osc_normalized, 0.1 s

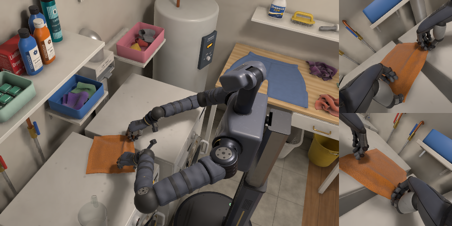R 572 -42 867, 12 13 -98, 90 40 17, 0, tips 16 44 122, 21 55 124, 4 58 124, -13 54 122, -28 55 109. L 517 139 887, 6 -10 -99, -99 14 -7, 42, tips 15 -18 125, 21 -75 126, 4 -76 126, -13 -76 122, -28 -78 109. Base. Camera 105 989 2224, 18 -68 -71, -95 -31 6

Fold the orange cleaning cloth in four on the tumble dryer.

[0.000, 0.000, 0.000, 0.000, 0.000, 0.000, 1.00, 0.000, 0.000, 0.000, 0.000, 0.000, 0.000, 0.000, 0.000, 0.000, 0.000, 0.000, 0.000, 0.000, 0.000, 0.000, -0.016, -0.016, -0.019, 0.005, 0.009, 0.021, 0.11, 0.000, 0.000, 0.000, 0.000, 0.000, 0.000, 0.000, 0.000, 0.000, 0.000, 0.000, 0.000, 0.000, 0.000, 0.000, 0.000, 0.000, 0.000]
